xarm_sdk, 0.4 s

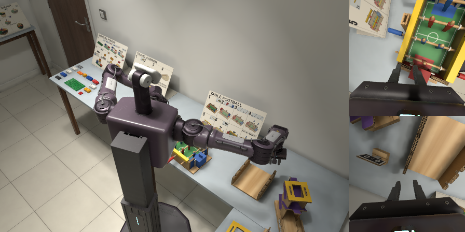R 364 -643 145, 15 -14 -98, -8 99 -15, 34. L 488 36 140, 17 -28 -94, -96 18 -23, 33. Base. Camera -765 -461 1446, 69 26 -68, 34 -94 -2
right.set_servo_cartesian([363.8, -643.3, 145.2, -171.0, 7.7, -174.4])
right.set_gripper_position(260)
left.set_servo_cartesian([488.0, 35.9, 139.6, -166.6, -13.9, -104.0])
left.set_gripper_position(255)
base.move(0.0, 0.0, 0.0)

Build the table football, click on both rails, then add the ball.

right.set_servo_cartesian([353.9, -667.5, 142.8, -172.8, -0.5, -159.6])
left.set_servo_cartesian([475.3, 127.8, 145.8, -160.8, -8.8, -92.9])
base.move(0.1, -0.1, 0.0)
